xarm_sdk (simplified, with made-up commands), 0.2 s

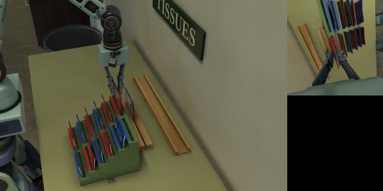R 436 -54 231, 0 -1 -100, -100 1 0, 14. Base. Camera 218 -1031 971, 25 75 -61, 95 -32 -1
arm.set_servo_cartesian([435.6, -54.1, 231.0, -179.9, -0.3, -90.5])
arm.set_gripper_position(86)
base.move(0.0, 0.0, 0.0)

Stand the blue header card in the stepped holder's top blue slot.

arm.set_servo_cartesian([436.2, -53.8, 240.0, -179.9, -0.3, -90.5])
base.move(-0.2, -0.2, 0.0)
